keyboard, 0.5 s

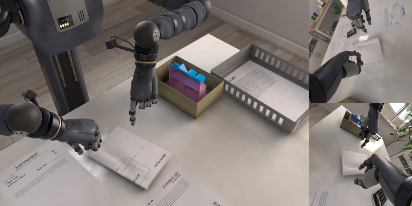R -196 673 498, 5 100 2, 91 -5 42, 20, tips 15 22 126, 15 71 128, 6 43 72, -10 41 62, -21 40 56. L -56 665 646, 3 99 17, 15 -17 97, 0, tips 32 -78 95, 29 -109 121, 5 -40 64, -10 -38 59, -22 -37 55. Camera 764, -2 71 70, 100 2 0

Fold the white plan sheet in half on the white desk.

R> a6 r55 s44 z19 thumb -1 -2 -1 index 0 1 0 ring 0 0 1 little -1 0 1 L> d2 r62 w30
